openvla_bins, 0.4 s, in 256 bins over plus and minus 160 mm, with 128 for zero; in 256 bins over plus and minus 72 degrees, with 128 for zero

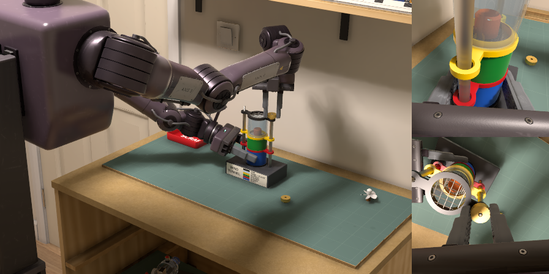R 181 -66 1873, 0 92 40, 99 5 -11, 23. L 142 47 1954, 89 43 -19, -36 37 -86, 54. Base. Camera 910, 0 -92 -40

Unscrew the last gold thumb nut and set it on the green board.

128 128 129 128 128 128 89 128 128 128 128 128 128 103 128 128 128
